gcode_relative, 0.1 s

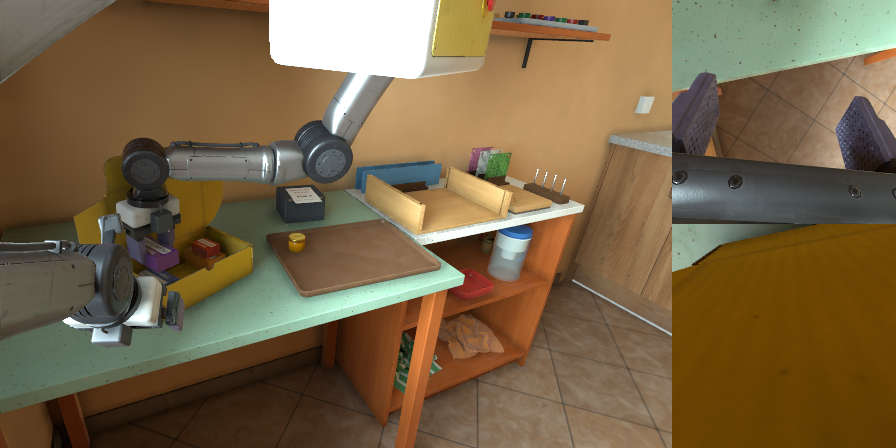R 412 95 99, 10 -1 -99, -9 -100 0, 46. L 227 257 122, 38 -52 -76, -80 -60 0, 94. Base. Camera -209 522 485, 42 -80 -42, -87 -49 6

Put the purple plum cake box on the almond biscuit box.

T1 G91 G1 X0.7 Y-0.2 Z-9.2 A0.0 B0.0 C0.0 S40.9
